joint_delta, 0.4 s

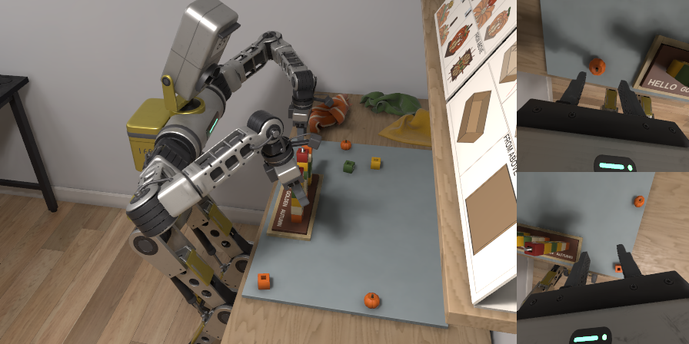R joints 137 68 -105 112 110 -90 20, 409 -276 276, 34 16 -93, 42 -91 -1, 47. L joints 112 65 -105 129 100 -88 62, 335 237 102, -1 0 -100, 0 -100 0, 56. Torso joints 335. Base. Camera 549 -1208 1027, -20 78 -59, 97 22 -4

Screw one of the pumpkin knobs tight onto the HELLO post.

R501499501498501498500500 L497526470508472516480500 T498 B500500500
